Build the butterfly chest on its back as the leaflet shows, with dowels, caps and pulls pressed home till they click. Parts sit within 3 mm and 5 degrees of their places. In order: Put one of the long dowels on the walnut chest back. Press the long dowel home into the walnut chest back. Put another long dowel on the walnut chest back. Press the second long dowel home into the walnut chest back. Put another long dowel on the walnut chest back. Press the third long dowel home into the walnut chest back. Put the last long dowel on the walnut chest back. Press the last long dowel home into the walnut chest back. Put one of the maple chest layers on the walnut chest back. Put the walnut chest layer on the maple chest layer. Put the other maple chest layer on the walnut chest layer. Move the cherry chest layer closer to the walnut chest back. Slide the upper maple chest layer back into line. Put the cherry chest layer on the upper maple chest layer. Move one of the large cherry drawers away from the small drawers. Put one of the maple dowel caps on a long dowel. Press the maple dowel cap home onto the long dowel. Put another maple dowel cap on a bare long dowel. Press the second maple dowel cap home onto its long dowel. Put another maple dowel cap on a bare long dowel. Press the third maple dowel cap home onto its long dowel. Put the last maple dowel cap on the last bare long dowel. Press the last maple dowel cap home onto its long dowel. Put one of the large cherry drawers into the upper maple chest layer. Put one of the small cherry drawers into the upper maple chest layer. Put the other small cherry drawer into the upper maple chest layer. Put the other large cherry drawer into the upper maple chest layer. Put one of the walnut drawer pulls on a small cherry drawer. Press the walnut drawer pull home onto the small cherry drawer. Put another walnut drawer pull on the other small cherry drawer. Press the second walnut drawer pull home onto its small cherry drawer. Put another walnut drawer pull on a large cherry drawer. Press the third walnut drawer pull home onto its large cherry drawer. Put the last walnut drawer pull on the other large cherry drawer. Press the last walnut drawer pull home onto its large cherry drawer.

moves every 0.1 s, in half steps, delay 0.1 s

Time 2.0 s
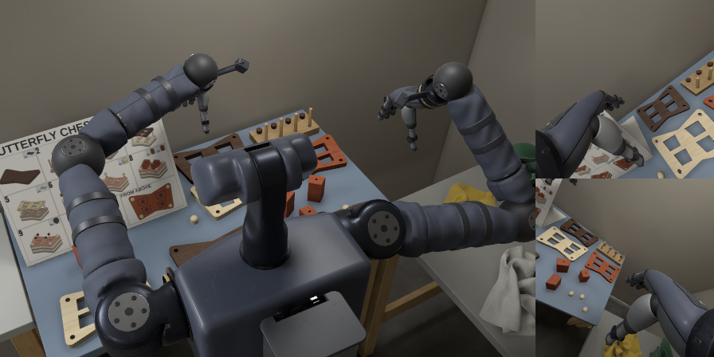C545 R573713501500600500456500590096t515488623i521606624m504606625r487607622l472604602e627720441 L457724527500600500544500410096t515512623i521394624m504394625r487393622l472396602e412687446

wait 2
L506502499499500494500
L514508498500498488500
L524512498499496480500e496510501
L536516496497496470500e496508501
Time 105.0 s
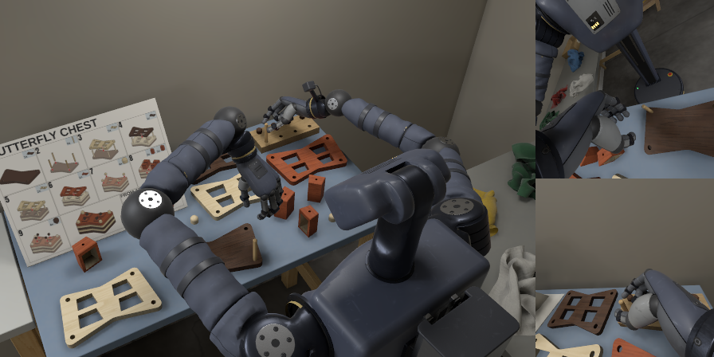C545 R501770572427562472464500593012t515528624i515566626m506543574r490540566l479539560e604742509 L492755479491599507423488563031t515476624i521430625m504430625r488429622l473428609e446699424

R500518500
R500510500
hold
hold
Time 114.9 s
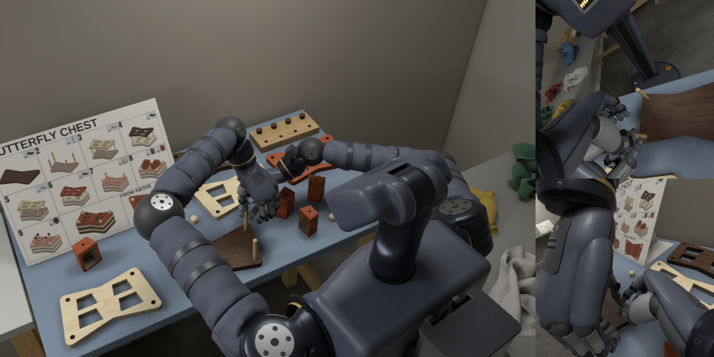C545 R487773491469562428409503541000t514535625i516556626m507545567r490541559l479541553e603748507 L491766485489599510423485562032t514477624i521430625m504430625r488429622l473428609e449706429

Lt502499501
L496530501t502498502
hold
hold
Lt503498501
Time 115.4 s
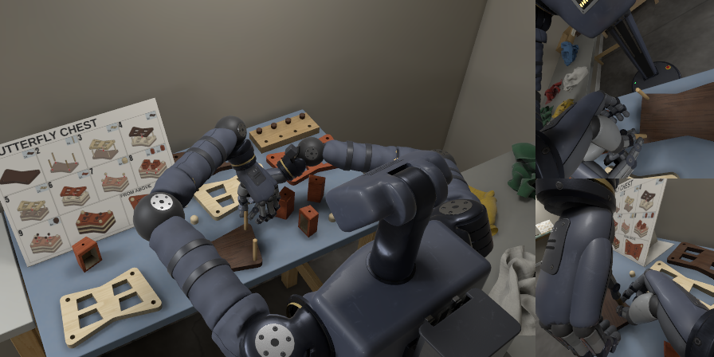C545 R487773491470562428409503541000t514536625i516556626m507545567r490541559l479541553e603748507 L491766485489599510423485562032t514477625i521430625m504430625r488429622l473428609e449706429

Rt502505498i501494498
Rt500502500i500498500
R497502505t500499500i500501500 L496528501e505510507
Rt500498500i500502500 L498510502
R499500504t500497500i499503500 L501490504
R498490502t500496500i499505500 L503468493
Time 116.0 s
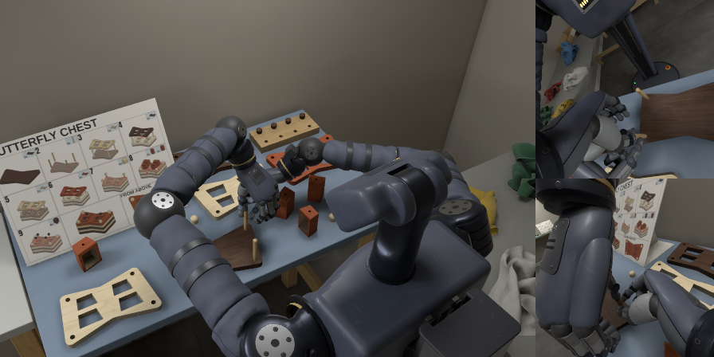C545 R487773492470562428409503541003t514533625i516558626m507545567r490541559l479541553e603748507 L491766485489599509423486563031t516476625i521430625m504430625r488429622l473428609e450705429

R500476500t500493500i499508500m500499503r500500502l500499502 L505450479
R504462499t501496500i500507499m500498504r500500503l500499504 L507450466t499501499e485468480
R505454507i500504499m500499504r500500504 L506462464t498501499
R510458525m500499503l500499504 L504480477
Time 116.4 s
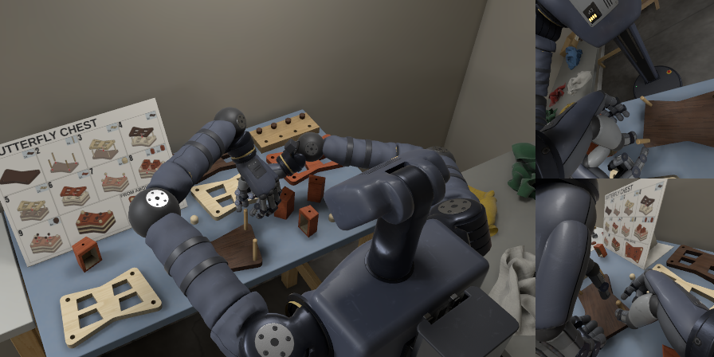C545 R487767492470562428409503541011t514528625i515565626m507543570r490541562l478540556e603745508 L492757481490599508423487563030t516475625i521430625m504430625r488429622l473428609e447700425

R516470536m500500502r500500502l500500502
R512484526m499500502r500500502l500500502
hold
Rm500501502
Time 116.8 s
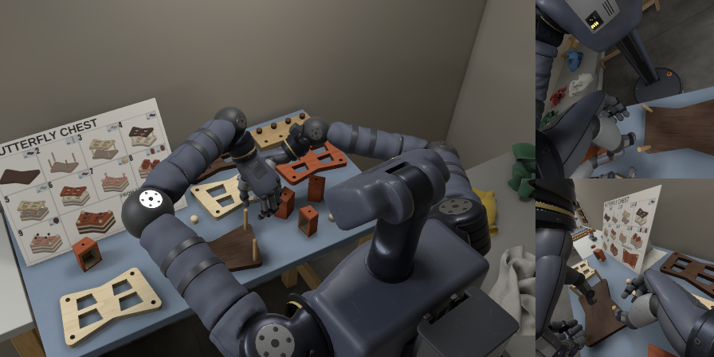C545 R490762498469562428409504541012t515528625i515566625m506543573r490541565l478539559e605743509 L492755479490599508423488563031t515476624i521430625m504430625r488429622l473428609e446699424

Rr500499501
hold
hold
hold
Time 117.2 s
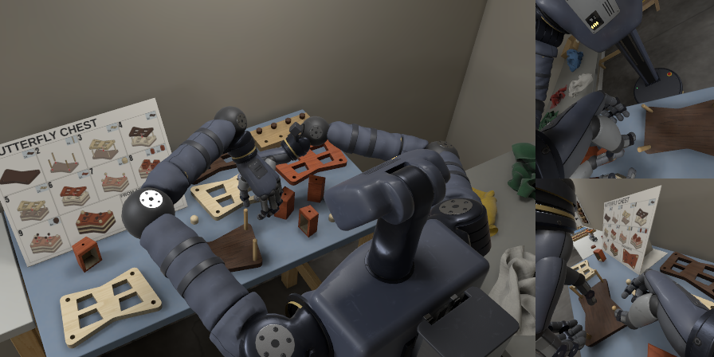C545 R490762497470562428409503541012t515528625i515566625m507544574r490540566l478539560e605743509 L492755479490599508423488563031t515476624i521430625m504430625r488429622l473428609e446699424

hold
hold
Rt500496501i500506502m499500504
Rt500484502i500519503m499504522
Rt500470501i503529501m498526543
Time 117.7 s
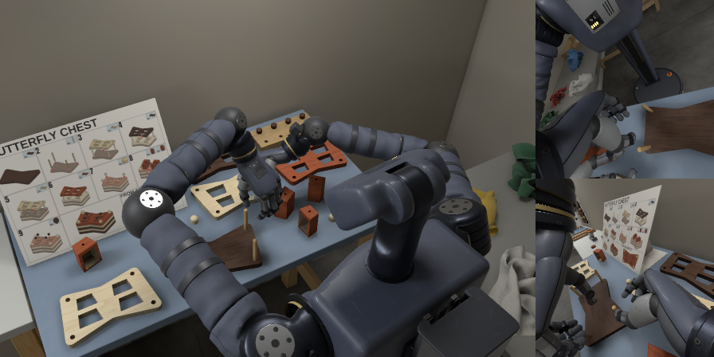C545 R490762497470562428409504541021t515523626i515574628m506543582r490540566l478539560e605743509 L492755479490599508423488563031t515476624i521430625m504430625r488429622l473428609e446699424

Rt500466497i506530497m498548544
Rt500475496i506521496m499550526
Ri506510497m503536506
Rm502520500
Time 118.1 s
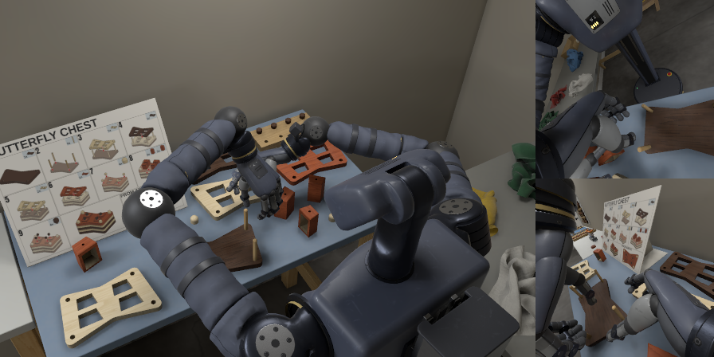C545 R490762497470562428409503541096t515489623i522604625m505596625r490540566l478539560e605743509 L492755479490599508423488563031t515476624i521430625m504430625r488429622l473428609e446699424

hold
R500500502 L498496498500498500500
R495502509508506497500 L490484491500486500500
R491506518517512491500 L479470483500470498500
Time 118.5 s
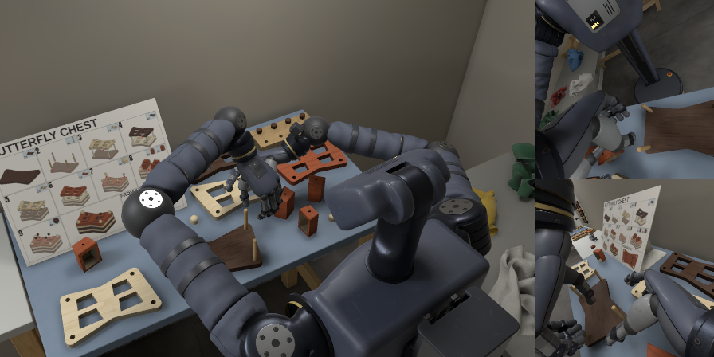C545 R489762498469564429410504543096t515488623i524605624m506606625r490540566l478539560e605743509 L492754478490599507421488560031t515476624i521430625m504430625r488429622l473428609e445699423

R487506522522516488500e496466511 L462466468500456498500e454478441
R486508525524518486500 L450468458500448498500e444476422
R486508527526520486500 L445474452500444498500e445480412
R486508529526520486500 L443478453499444496500e448486405
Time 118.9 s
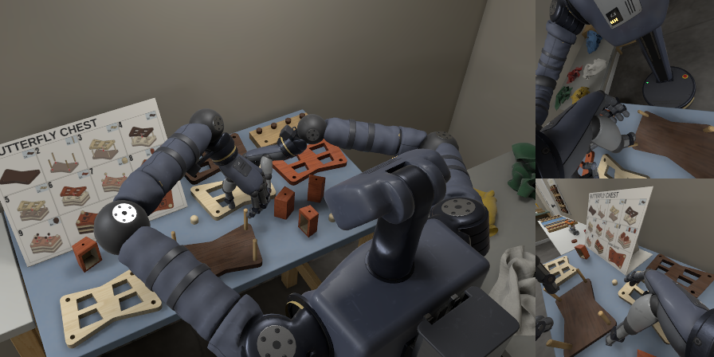C545 R487764505468578446416504555096t515488623i524606624m506606625r490540566l478539560e602736511 L482747470489599503404489527031t515476624i521430625m504430625r488429622l473428609e434694407

R486508529524520484500 L443480451499446496500e453490402
R486508529524520484500 L443482451500446498500e461492401
R485510529523520482500 L441484451500444498500e470494402
R485510529523520482500 L441486451500444498500e475498399
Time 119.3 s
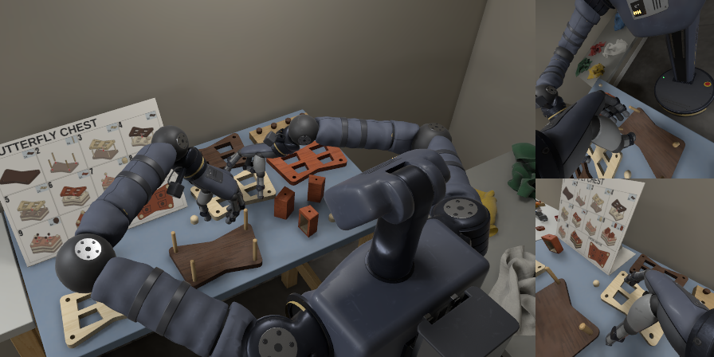C545 R484767512472589465426503567096t515488623i524606624m506606625r490540566l478539560e596731513 L470743460491600499401491486031t515476624i521430625m504430625r488429622l473428609e425692386

R484512527521520480500 L441486451500446498500e481502398
R484514527521520480500 L441486451500446498500e487506399
R484514527521520478500 L441486451502446498500e494510400
R486518525519520479500 L443486451502446498500e498516403
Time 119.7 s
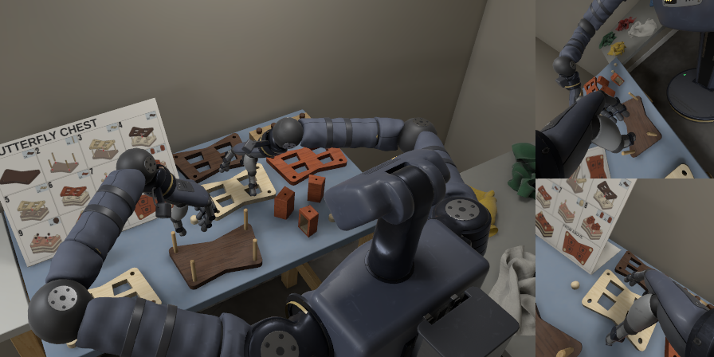C545 R481770519482597483437502578096t515488623i524606624m506606625r490540566l478539560e586728513 L457740449494600497415493448031t515476624i521430625m504430625r488429622l473428609e422694364

R486522523519520479500 L443486449500444498500e505518406
R487526518517518479500 L441484451500444498500e510518411
R492526512515516479500 L441486451502446500500
R495522507512514484500 L443486451502446500500
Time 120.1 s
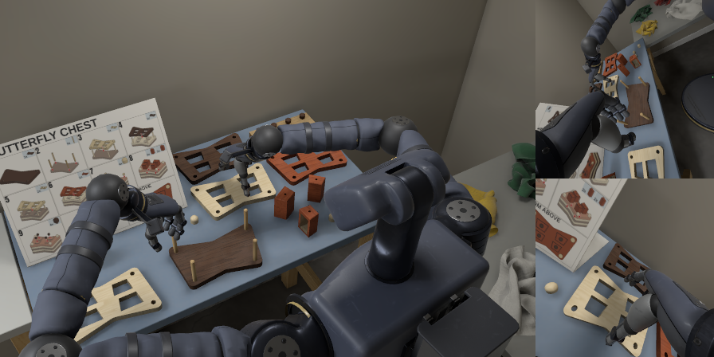C545 R479775523496600497449501586096t515488623i524606624m506606625r490540566l478539560e575726511 L444737438497600496443495418031t515476624i521430625m504430625r488429622l473428609e424698344

R498514502507508491500 L443486451502444500500
L443484451500444500500
L443484451500446500500
R500500500500500500500 L443484451502446500500
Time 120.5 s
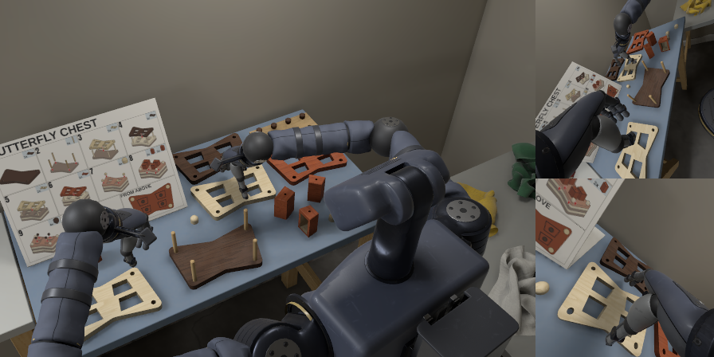C545 R479777524500600500452500588096t515488623i524606624m506606625r490540566l478539560e572727511 L432734427500600496481496402031t515476624i521430625m504430625r488429622l473428609e428707330

L441486451502444500500
L441486451500444502500
L443486451500446502500
L445486450502446502500
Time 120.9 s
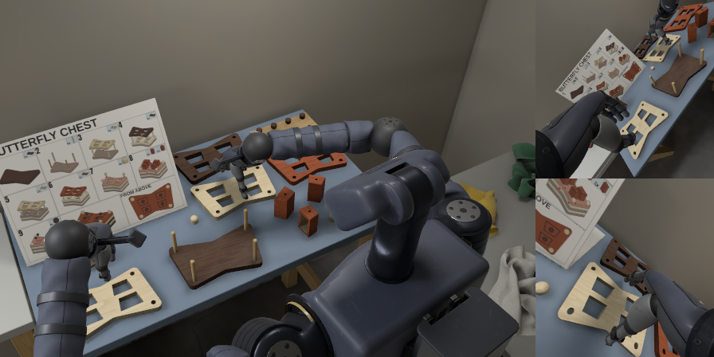C545 R478777523500600500452500588096t515488623i524606624m506606625r490540566l478539560e571727511 L419731417501600498523498403031t515476624i521430625m504430625r488429622l473428609e432714322

L445486450502446502500
L445484452500446502500
L450486458500452500500
L458490464500460500500
